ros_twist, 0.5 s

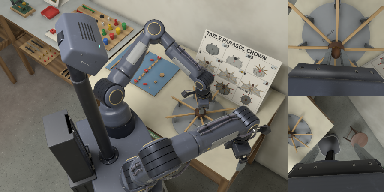R 404 -262 332, 0 0 -100, -15 -99 0, 110. L 472 98 91, 0 0 -100, 31 95 0, 26. Base. Camera 3 -648 1364, 15 59 -80, 94 -34 -8

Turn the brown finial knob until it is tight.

right_twist: {linear: {x: 0.000, y: 0.001, z: 0.000}, angular: {x: 0.00, y: 0.00, z: 0.00}}
right_gripper: {position: 0.110}
left_twist: {linear: {x: 0.000, y: 0.001, z: 0.001}, angular: {x: 0.00, y: 0.00, z: 0.00}}
left_gripper: {position: 0.041}
cmd_vel: {linear: {x: 0.000, y: 0.000}, angular: {z: 0.000}}
